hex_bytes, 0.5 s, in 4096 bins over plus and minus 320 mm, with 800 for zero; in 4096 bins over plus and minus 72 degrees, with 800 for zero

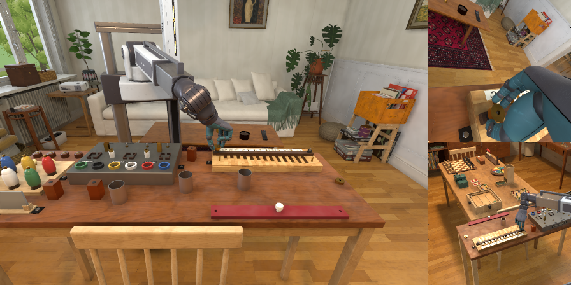R 17 356 708, 0 100 -1, 70 0 72, 27, tips 15 27 122, 24 69 123, 7 69 122, -8 32 78, -18 32 70. Base. Camera 426, 1 44 90, 100 -2 0

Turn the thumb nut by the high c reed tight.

7FE8008017FC8017D2BEC7FB7F98018007DE8007FF7F8800800800800800800800800800800
